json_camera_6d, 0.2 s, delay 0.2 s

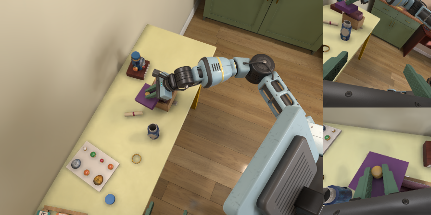R -58 -62 1140, -71 28 65, -3 -93 36, 20. L 22 354 879, 30 -68 67, 95 13 -29, 110. Camera 1179, -3 -40 -92
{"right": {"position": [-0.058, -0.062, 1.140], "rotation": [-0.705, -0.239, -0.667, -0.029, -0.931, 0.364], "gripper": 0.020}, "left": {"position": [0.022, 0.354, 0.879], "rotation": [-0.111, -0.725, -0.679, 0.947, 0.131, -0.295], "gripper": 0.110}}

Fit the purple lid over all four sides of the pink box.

{"right": {"position": [-0.028, -0.102, 1.151], "rotation": [-0.713, -0.148, -0.685, -0.161, -0.917, 0.366], "gripper": 0.010}, "left": {"position": [0.022, 0.354, 0.879], "rotation": [-0.111, -0.726, -0.679, 0.947, 0.131, -0.295], "gripper": 0.110}}
